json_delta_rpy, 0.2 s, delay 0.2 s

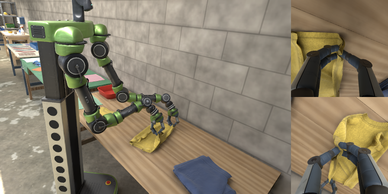R 537 24 114, 15 -9 -98, -98 11 -16, 0, tips 0 -6 142, 12 6 144, -12 7 144. L 667 264 43, 12 -7 -99, 86 -48 14, 0, tips 0 7 142, 12 -9 144, -12 -9 144. Base. Camera 486 -1084 850, -4 92 -39, 99 8 7

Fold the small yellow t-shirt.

{"right": {"position": {"x": -20.6, "y": 10.9, "z": -9.3}, "rotation": {"roll": -0.8, "pitch": -2.0, "yaw": -0.7}}, "left": {"position": {"x": -5.5, "y": 4.6, "z": -1.9}, "rotation": {"roll": -0.8, "pitch": -1.6, "yaw": 0.1}}}
